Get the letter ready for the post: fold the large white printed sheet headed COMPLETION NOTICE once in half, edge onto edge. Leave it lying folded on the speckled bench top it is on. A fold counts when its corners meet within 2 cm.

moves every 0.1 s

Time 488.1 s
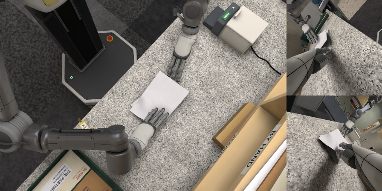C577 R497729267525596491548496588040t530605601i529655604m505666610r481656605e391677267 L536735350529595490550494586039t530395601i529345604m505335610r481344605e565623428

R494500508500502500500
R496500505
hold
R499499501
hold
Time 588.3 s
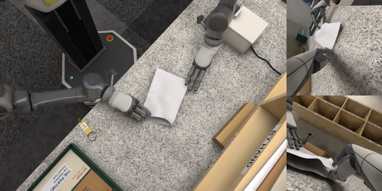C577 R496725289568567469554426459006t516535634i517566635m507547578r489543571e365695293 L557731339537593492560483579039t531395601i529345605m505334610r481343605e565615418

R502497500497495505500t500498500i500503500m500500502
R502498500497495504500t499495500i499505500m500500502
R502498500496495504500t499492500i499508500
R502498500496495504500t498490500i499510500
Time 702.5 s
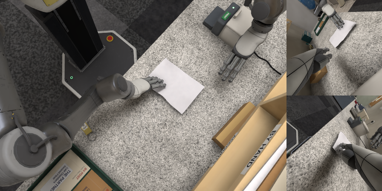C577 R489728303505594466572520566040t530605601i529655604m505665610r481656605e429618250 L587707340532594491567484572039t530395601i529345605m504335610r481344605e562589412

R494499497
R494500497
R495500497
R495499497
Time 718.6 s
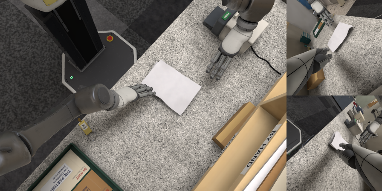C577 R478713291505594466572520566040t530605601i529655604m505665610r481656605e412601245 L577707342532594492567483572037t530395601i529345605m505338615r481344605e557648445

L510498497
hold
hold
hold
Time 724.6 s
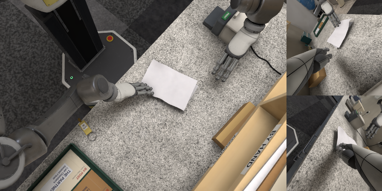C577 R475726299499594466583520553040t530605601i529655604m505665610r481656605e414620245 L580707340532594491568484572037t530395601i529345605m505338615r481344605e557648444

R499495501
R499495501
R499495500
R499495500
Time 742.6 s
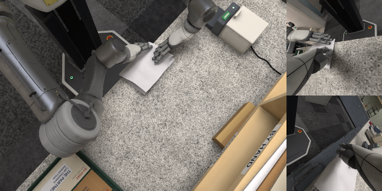C577 R482732340513594468545523586040t530605601i529655604m504666609r481656605e452626265 L532729354529591471595476518039t530395601i529345604m504334609r481344605e565609420

Re501500501
Rm500499502 Lm500500501
hold
Rm500498502
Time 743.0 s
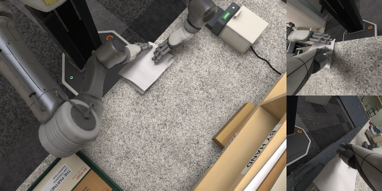C577 R482732340513594468545523586040t530605601i529655604m504667609r481656605e452626265 L532729354529591471595476518040t530395601i529345604m505333609r481344605e565609420

Lm500501501
hold
Lm501501501
Rm500498502
R499500500499500500500
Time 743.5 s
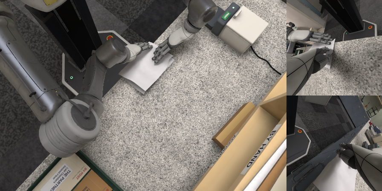C577 R482732340513594468545523586040t530605601i529655604m505666609r481656605e452626265 L532729354529591471595476518039t530395601i529345604m505334610r481344605e565609420

Rm500497503 Lm500502501
hold
hold
hold
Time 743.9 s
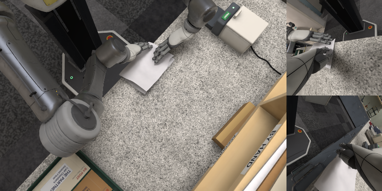C577 R482732340513594468545523586040t530605601i529655604m505666609r481656605e452626265 L532729354529591471595476518039t530395601i529345604m505335610r481344605e565609420

Lm500500501
hold
R499500499499499500500
R500501499499498499500m500497503
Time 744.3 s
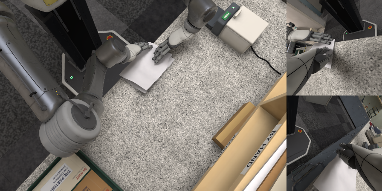C577 R482732340514594468544523587040t530605601i529655604m505666610r481656605e452626265 L532730354529591471595476518039t530395601i529345604m505335610r481344605e565609420

R500501499
R500501499500499499500m500498503
R500502498499499498500
R501502498499499498500
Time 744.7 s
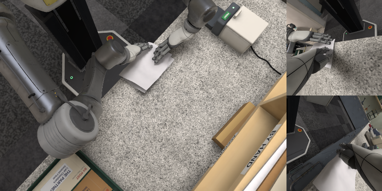C577 R483732339517593468543522588040t530605601i529655604m505666610r481657605e451627264 L532729354529591471595476518039t530395601i529345604m505335610r481344605e565609420

R501501499499499499500
R501501499499499499500
R501502499499499499500 Lm499500500
R500502499499499499500 Lm500500499
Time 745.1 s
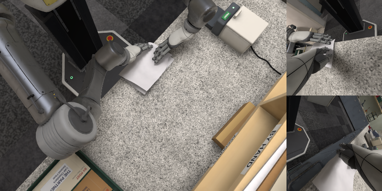C577 R484733339520593469541521589040t530605601i529655604m506665611r481657605e450628263 L532730354529591471595476518039t530395601i529345604m504335610r481344605e565609420

R500501499499499499500
R500501499499499499500m498498502
R501502499499499499500
R501502499499499499500
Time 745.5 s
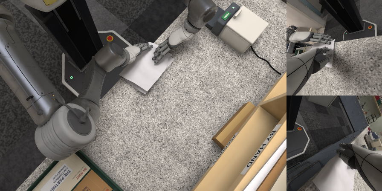C577 R484733339522592469540520590040t530605601i529655604m505665610r481657605e449629263 L532730354529591471595476518039t530395601i529345604m505335610r481344605e565609420

R501501499499499499500
R501501499499499499500
R500501499m498499502
R500501499499501500500
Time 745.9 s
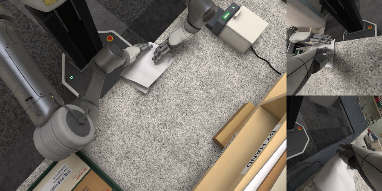C577 R485734338525592470538520590039t530605601i529655604m505665611r481657605e448630262 L532730354529591471595476518039t530395601i529345604m505335610r481344605e565609420

Rr501499501
Rm497501499 Lm500500501
Rm497501498r500498502
hold
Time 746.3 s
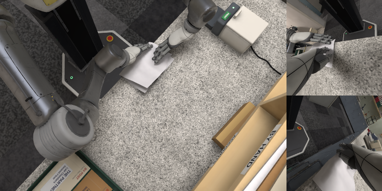C577 R485734338525592470538519590040t531605601i529655604m505666610r481657604e448630262 L532729354529591471595476518039t530395601i529345604m505334610r481344605e565609420

R499500500m498501498r500498503
Rm498501498
Rm498501497
Rm498501497r501498502
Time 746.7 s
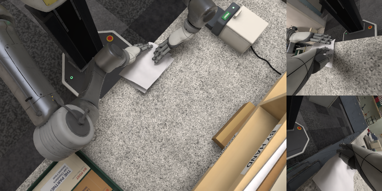C577 R484734338525592470538519590039t530605601i529655604m505665611r481657605e448630262 L532729354529591471595476518039t530395601i529345604m505334610r481344605e565609420

Rm498502495
Rm498503494
Rm498503493
Rm499501497
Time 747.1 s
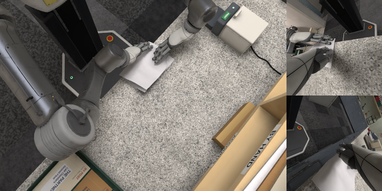C577 R485734338524592469539520590041t530605601i529655604m503669604r481656606e448630263 L532730354529591471595476518039t530395601i529345604m505334610r481344605e565609420

Rm501499502
Rm502497506
hold
Rm501497504r500500501
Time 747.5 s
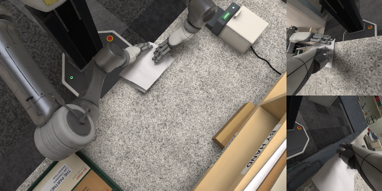C577 R485734338524592469539520590040t530605601i529655604m504668608r481656606e449630263 L532729354529591471595476518039t530395601i529345604m505334610r481344605e565609421

Rm501497504
Rm501497504
Rm501497504r500499500
Rm501497504r500500499
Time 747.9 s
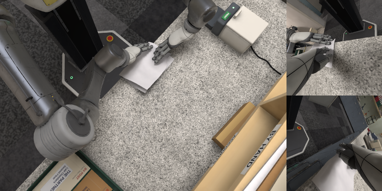C577 R485734338525592469539520590040t530605601i529655604m504667609r481655607e448630262 L532729354529591471595476518039t530395601i529345604m505334610r481344605e565609420

Rr500499499
Rm501497504r500499500
Rr500499499
Rm501497503r500499498
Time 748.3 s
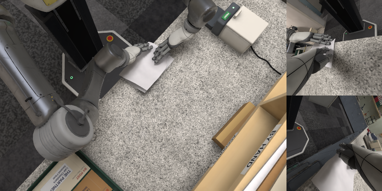C577 R485733338525592470539519590040t530605601i529655604m505666610r481654609e448630262 L532729354529591471595476518039t530395601i529345604m505334610r481344605e565609420

Rm501498502r500503493
Rm501497502r499504492
Rr500504495
Rr500502500
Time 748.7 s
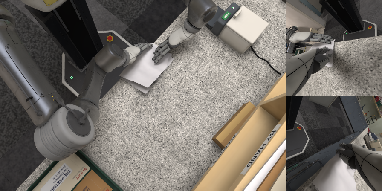C577 R485734338524592469539520590039t530605601i529655604m506665610r481659601e448630263 L532730354529591471595476518039t530395601i529345604m505334610r481344605e565609420

Rm499497503
Rm499498503r500498504
R498499499
R497498499m498498503r500498502
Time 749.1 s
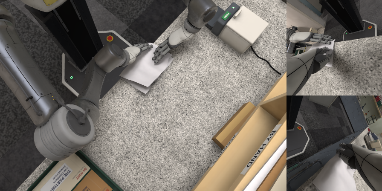C577 R484733338524592469539520590039t530605601i529655604m506665610r481657605e448630263 L532729354529591471595476518039t530395601i529345604m505334610r481344605e565609420

R497498499r500499501
R497499499
R496499499
R496499498
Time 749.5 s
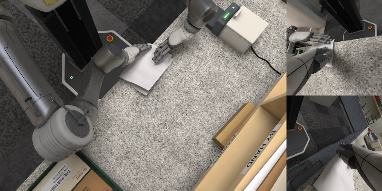C577 R483733338524592469539520590039t530605601i529655604m504665611r481657605e448629262 L532730354529591471595476518039t530395601i529345604m505334610r481344605e565609420

R496499498m499499501
R496500497
R496500497m500499500
R496500496
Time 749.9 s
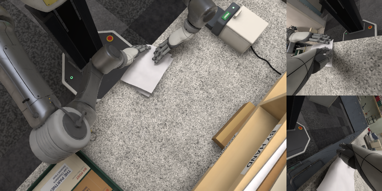C577 R482733336524592469539520590039t530605601i529655604m504664611r481657605e446629261 L532730354529591471595476518039t530395601i529345604m505334610r481344605e565609421

R495499496m500499500
R495499495m500500501
R495500495m500500501
R494500495m500500501
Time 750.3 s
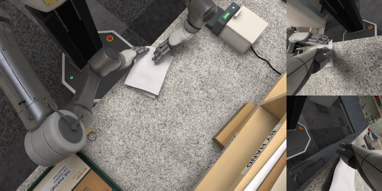C577 R480733334524592469539520590040t530605601i529655604m504666610r481657605e444629259 L532730354529591471595476518039t530395601i529345604m505334610r481344605e565609421

R494500495m500500501
R494499494
R495499495
R495500495m500500499
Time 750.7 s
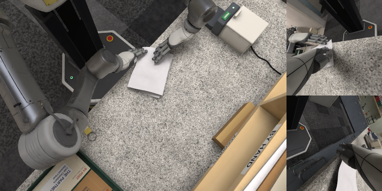C577 R478733332524592469539520590040t530605601i529655604m504666610r481657605e441629258 L532729354529591471595476518039t530395601i529345604m505334610r481344605e565609421

R494500495
R494500494m500498501 Li500500501
R494499495
R495499495
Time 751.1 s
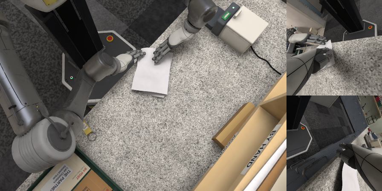C577 R476733330524592469539520590040t530605601i529655604m504666609r481657605e438629256 L532729354529591471595476518039t530395601i529344604m504334610r481344605e565609420

R495500495
R495500496
R495500496m501499502
R495500496 Li500501501
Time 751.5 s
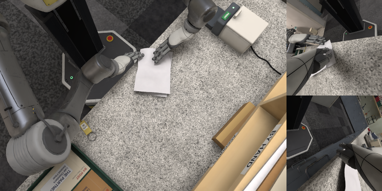C577 R475733328524592469539520590040t530605601i529655604m505666609r481657605e436628254 L532729354529591471595476518039t530395601i529344604m504334610r481344605e565609420

R496500496
R496500497
R497500498m500498503 Li500502501
R497499498m500497503 Lm501500499
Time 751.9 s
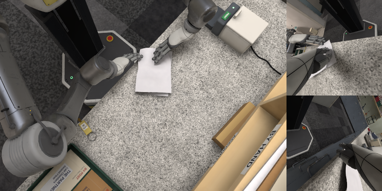C577 R474733327524592469539520590040t530605601i529655604m505667609r481657605e434628253 L532729354528591471595476518039t530395601i529346605m504334610r481344605e565609420

R498498498m500497503
R498496499m500497503 Li501500501
R498495499
R498493499m500501500e503491500
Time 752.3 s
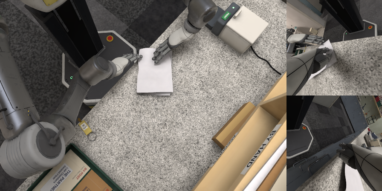C577 R473732326524592469539520590039t530605601i529655604m505664612r481657605e433627253 L532729354529591471595476518039t530395601i529345605m505334609r481344605e565609420

R499492499m500502498 Lm500500501
R499491500
R498491500m500502497
R498490500m500503496
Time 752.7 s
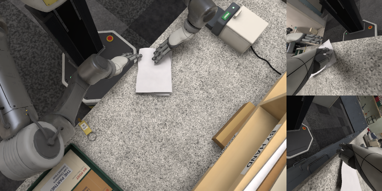C577 R473728326524592469539520590039t530605601i529655604m505664613r481657605e434623253 L532729354528591471595476518039t530395601i529345605m505334610r481344605e565609420

R498488500m500503496
R498485501
R497484501
R498487501m500503496 Li500500499
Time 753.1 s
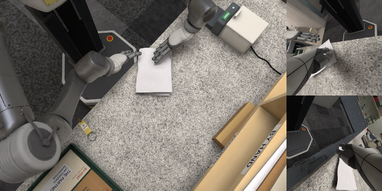C577 R472722326524592469539520590038t530605601i529655604m505663614r481657605e434618252 L532729354528591471595476518039t530395601i529345605m505334610r481344605e565609420

R499493500
hold
hold
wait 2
Lm499501500
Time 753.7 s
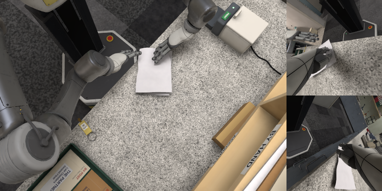C577 R472721326524592469539521590038t530605601i529655604m505663614r481657605e434617252 L532729354529591471595476518039t530395601i529345604m505334610r481344605e565609420

Li500500501
hold
hold
Lm501499500
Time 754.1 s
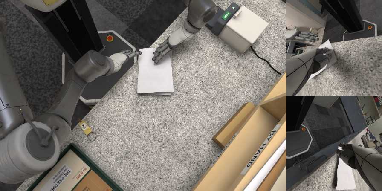C577 R472721326524592469539521590038t530605601i529655604m505663614r481657605e434617252 L532729354529591471595476518039t530395601i529345605m504335610r481344605e565609420

hold
hold
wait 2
L502499498m500501501
L505499495
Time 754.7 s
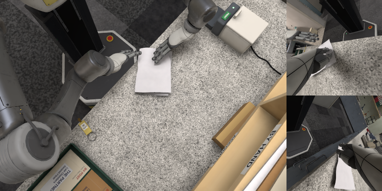C577 R472721326524592469539521590038t530605601i529655604m505663614r481657605e434617252 L532729354529591471595476518039t530395601i529345605m505334610r481344605e565608420

L507499493
L507500493
L507500494
L507499494
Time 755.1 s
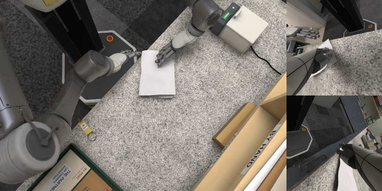C577 R472721326524592469539521590038t530605601i529655604m505663614r481657605e434617252 L535729351528591471595476518039t530395601i529345605m505334610r481344605e565606415

L507499494
L506499493
L506500494
L506499494
